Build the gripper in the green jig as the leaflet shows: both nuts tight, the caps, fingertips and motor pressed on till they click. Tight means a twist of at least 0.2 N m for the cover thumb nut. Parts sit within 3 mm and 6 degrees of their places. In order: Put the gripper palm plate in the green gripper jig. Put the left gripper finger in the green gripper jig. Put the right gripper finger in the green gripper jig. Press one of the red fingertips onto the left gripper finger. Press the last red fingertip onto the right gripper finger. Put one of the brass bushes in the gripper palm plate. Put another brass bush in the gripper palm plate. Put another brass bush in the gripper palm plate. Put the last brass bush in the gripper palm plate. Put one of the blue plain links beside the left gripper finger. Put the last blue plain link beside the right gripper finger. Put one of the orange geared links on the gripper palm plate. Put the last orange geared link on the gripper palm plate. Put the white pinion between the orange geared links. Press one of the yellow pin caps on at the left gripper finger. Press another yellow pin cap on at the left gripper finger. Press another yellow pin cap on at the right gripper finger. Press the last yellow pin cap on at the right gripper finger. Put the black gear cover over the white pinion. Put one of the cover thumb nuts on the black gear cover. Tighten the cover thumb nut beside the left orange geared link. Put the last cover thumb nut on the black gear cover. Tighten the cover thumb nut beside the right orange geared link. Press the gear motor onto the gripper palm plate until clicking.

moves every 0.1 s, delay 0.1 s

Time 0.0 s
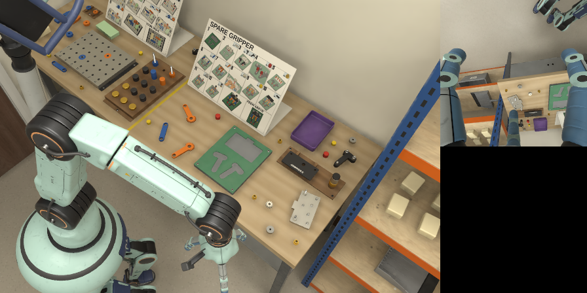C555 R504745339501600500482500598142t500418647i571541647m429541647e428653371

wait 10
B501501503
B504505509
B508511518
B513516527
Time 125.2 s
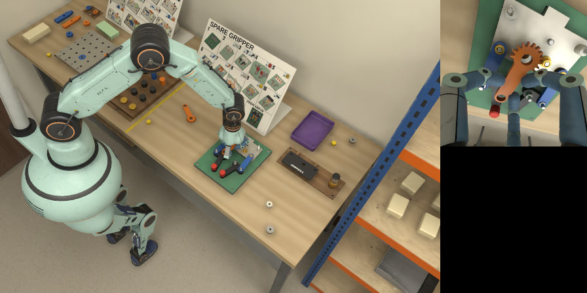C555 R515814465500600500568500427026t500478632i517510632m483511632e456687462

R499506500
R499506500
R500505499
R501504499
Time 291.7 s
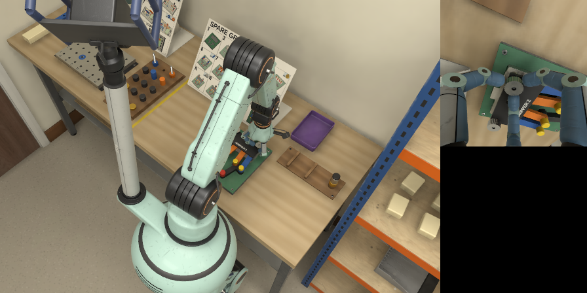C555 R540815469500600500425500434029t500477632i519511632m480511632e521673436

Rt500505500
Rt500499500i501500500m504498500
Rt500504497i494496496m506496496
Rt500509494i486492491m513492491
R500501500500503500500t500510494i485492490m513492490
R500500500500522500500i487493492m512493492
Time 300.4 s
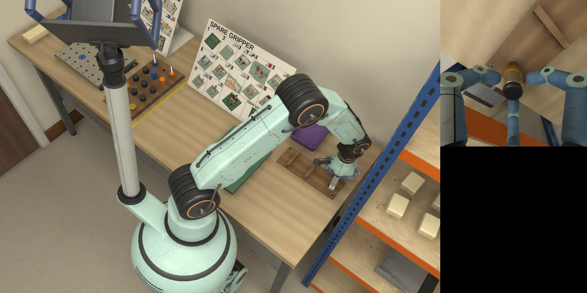C555 R607812433500600500547499588040t500472633i524514633m476514632e552684414

R500501500t500512500i490494500m510494500
Rt500500499i498498499m502499499
Rt500502496i494496494m506497494
Rt500508492i487492488m513493488
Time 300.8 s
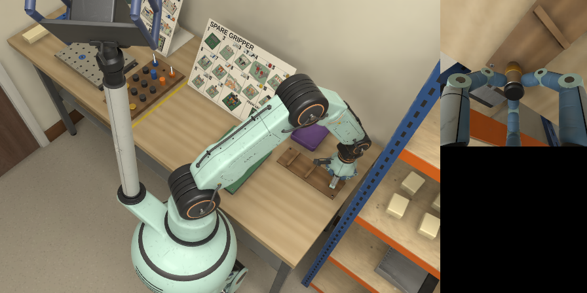C555 R607812433500600501547499588024t500480633i518511634m483510633e552684414

R500498500t500512492i484491487m516491487
R499485500t500510494i485492489m515492490
R496472502
R482464509
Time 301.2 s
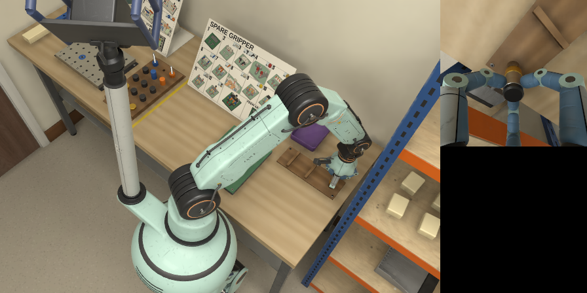C555 R607810433500600501547499588023t500480631i517509630m483509630e551683414

R466463518
R452475526499501500500
R443490531
R441498533500501501500
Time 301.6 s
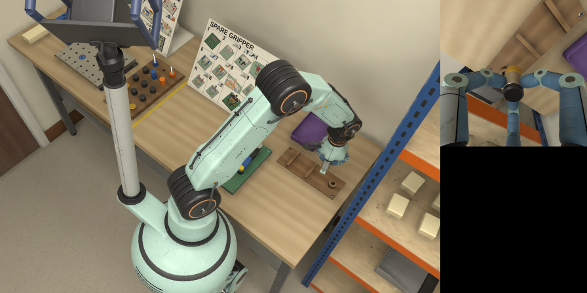C555 R593796441501600500548499588023t500480631i517509630m484509631e537671415

R439500533
R440500532
R440500532500501501500
R438500534
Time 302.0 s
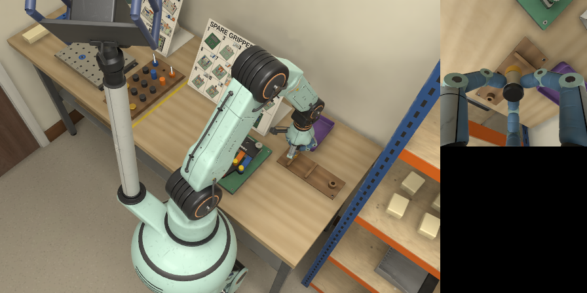C555 R567795455501600500549500587023t500480631i517509630m484509631e524665419

R438500533
R442502532
R447507529501501501500
R465516519
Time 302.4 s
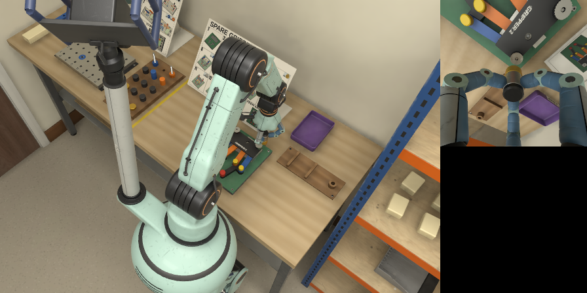C555 R541796469501600500550500587023t500480631i517509630m484509631e513663425

R482521510
R494516504i485492490m514491490
R498508501
R500503500500500500500
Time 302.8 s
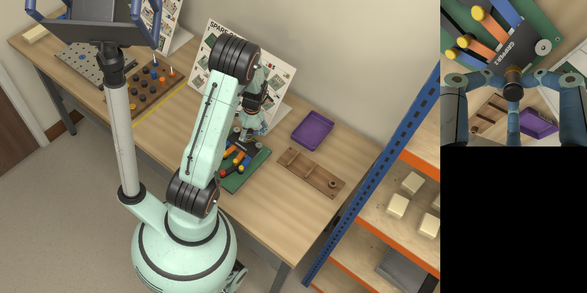C555 R530803475500600500550500586023t500480631i517509631m483509631e512667431

hold
hold
hold
R499500500
R499502499
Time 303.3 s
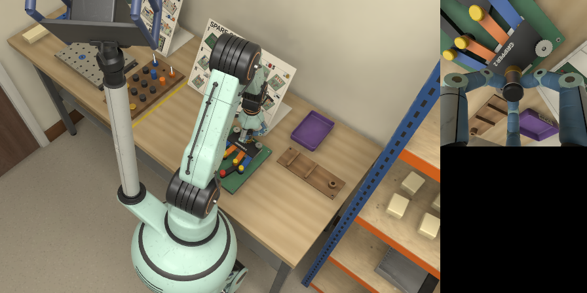C555 R530804475500600500550500586023t500480631i517509631m483509631e512667432

R499504499
R499505500
R500505500
R500505500
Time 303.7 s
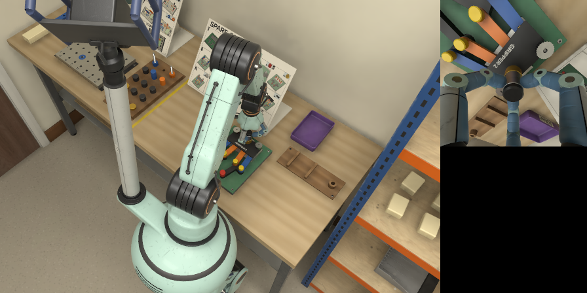C555 R530805475500600500550500586023t500480631i517509631m483509631e512668433

R500504500
R500502500
hold
R500500500
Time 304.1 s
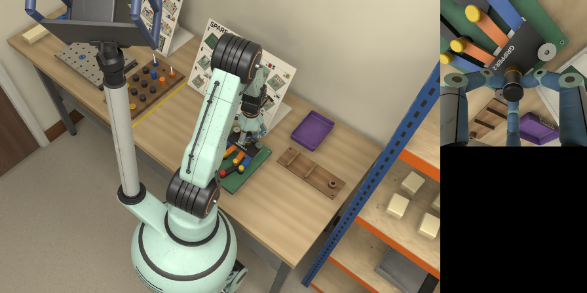C555 R530807475500600500550500586023t500480631i517509631m483509631e513669434

hold
R500500500
R500502500
R500505500
R500505500
R500505500
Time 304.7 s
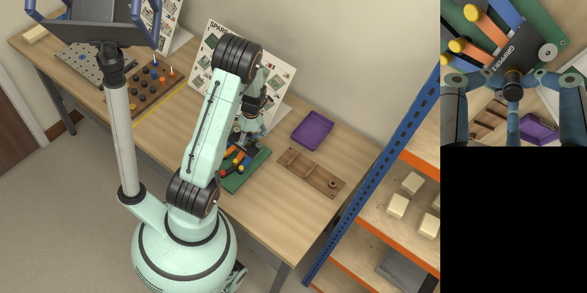C555 R530808475500600500550500586023t500480631i517509630m483509630e513669435

R500505500
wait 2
R500503500t500507496i490495494m510494494
R500500500t500502499i497499499m503498499
R500499500t500498500i501501500m499501500
R500497500t500496500i503502500m497502500
R500490500t500493501i506503500m494504500
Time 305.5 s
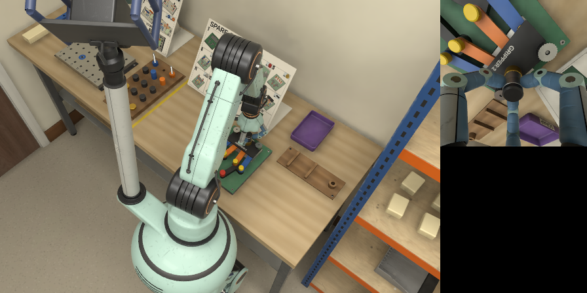C555 R530808475500600500550500586024t500479631i517510631m482509631e513669435

R499481499t500488505i516509508m484510508
R495467494t500487508i513508509m487508509
R489456487m491506507
R479458476
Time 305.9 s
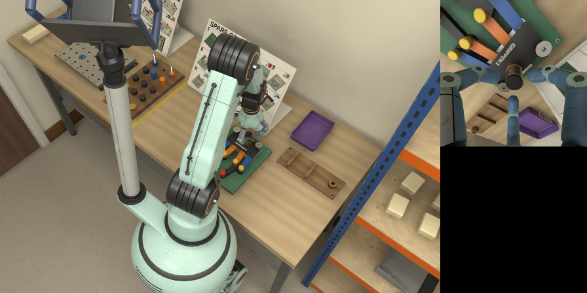C555 R529799474500600500550500586052t500467636i530517637m470517637e510664428

R472467467t500496503
R472477467t500499501
R477485472
R488493484t500501499
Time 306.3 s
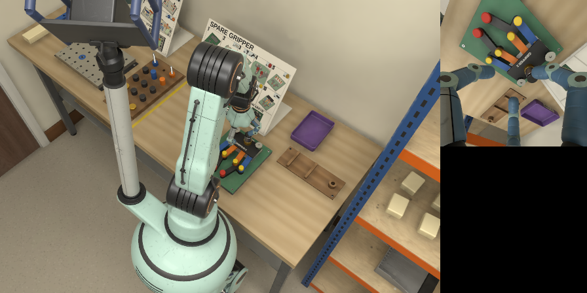C555 R519784461501600501550499586060t500461640i532519640m468519639e500654409

R496498495
hold
hold
hold
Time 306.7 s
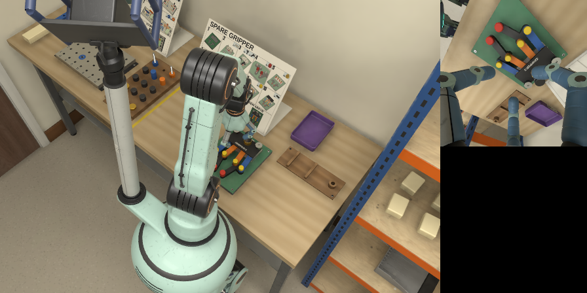C555 R516782457500600500550500586059t500462639i532519640m468519639e498652404

hold
hold
hold
hold
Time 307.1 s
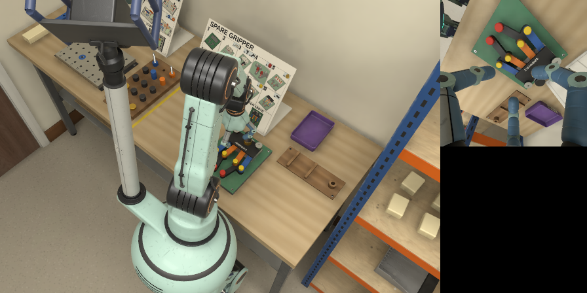C555 R516782457500600500550500586059t500462639i532519640m468519639e498652404

hold
hold
hold
hold
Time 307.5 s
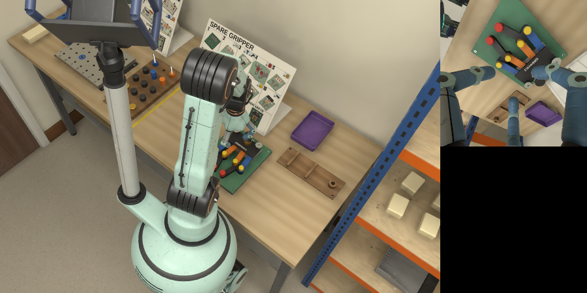C555 R516782457500600500550500586059t500462639i532519640m468519639e498652404

done
